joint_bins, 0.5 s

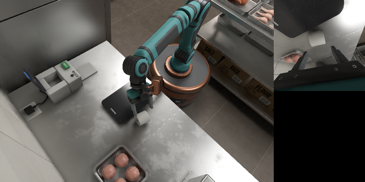R joints -10 17 77 31 73 -72, 854 246 107, 14 52 -84, -97 25 0, 77. Camera 1193 446 906, -41 -32 -86, -73 68 10

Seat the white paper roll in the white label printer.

126 130 136 129 119 124 170
